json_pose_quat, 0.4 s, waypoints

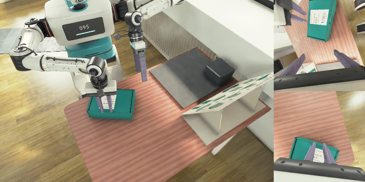R 534 -9 838, 14 -4 -99, -26 -97 0, 30. L 442 203 917, 45 -4 -89, -89 8 -45, 128. Base. Camera 1029 -5 1608, -57 18 -80, 33 94 -3
{"right": {"position": [0.534, -0.009, 0.838], "rotation": [0.008, 0.989, -0.128, 0.072], "gripper": 0.030}, "left": {"position": [0.442, 0.203, 0.917], "rotation": [0.160, -0.657, 0.717, -0.171], "gripper": 0.128}, "base": [0.000, 0.000, 0.000]}

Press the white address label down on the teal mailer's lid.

{"right": {"position": [0.504, -0.009, 0.815], "rotation": [0.016, 0.977, -0.202, 0.067]}, "left": {"position": [0.443, 0.203, 0.917]}}
